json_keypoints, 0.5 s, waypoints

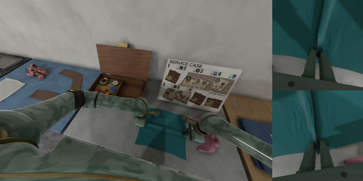R 340 -227 15, -1 17 -99, 100 -2 -1, 11. L 342 23 15, 0 -17 -99, -100 3 0, 9. Base. Head 14 52. Camera 131 19 610, 60 16 -78, 25 -97 0
{"right": {"points": [340.3, -246.5, 133.3, 324.1, -226.2, 15.1, 355.1, -226.8, 14.8]}, "left": {"points": [342.2, 43.2, 133.2, 327.3, 23.5, 14.9, 356.4, 22.8, 15.0]}, "base": [0.0, 0.0, 0.000], "head": [0.253, 0.899]}

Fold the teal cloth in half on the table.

{"right": {"points": [339.8, -247.4, 147.8, 327.0, -226.3, 29.7, 352.0, -226.8, 29.5]}, "left": {"points": [342.3, 44.1, 146.9, 329.9, 24.4, 28.6, 354.0, 23.8, 28.6]}, "base": [-0.1, -0.1, 0.000], "head": [0.253, 0.882]}
